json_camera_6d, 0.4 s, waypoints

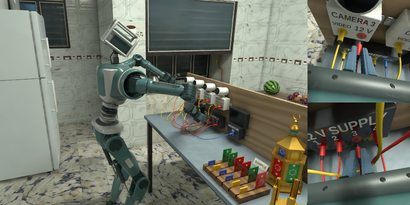R 393 142 1573, 74 50 46, 36 28 -89, 11. L 261 -93 1853, 74 50 45, 36 28 -89, 11. Base. Camera 663, 0 -96 -29
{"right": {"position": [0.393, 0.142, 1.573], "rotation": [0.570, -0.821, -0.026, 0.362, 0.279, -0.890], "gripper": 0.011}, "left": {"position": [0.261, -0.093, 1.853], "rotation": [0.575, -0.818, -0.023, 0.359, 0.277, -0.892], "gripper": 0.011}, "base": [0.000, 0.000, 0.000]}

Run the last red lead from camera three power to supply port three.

{"right": {"position": [0.401, 0.142, 1.576], "rotation": [0.570, -0.821, -0.026, 0.361, 0.279, -0.890], "gripper": 0.000}, "left": {"position": [0.270, -0.093, 1.855], "rotation": [0.569, -0.822, -0.026, 0.359, 0.276, -0.892], "gripper": 0.000}, "base": [0.000, 0.000, 0.000]}
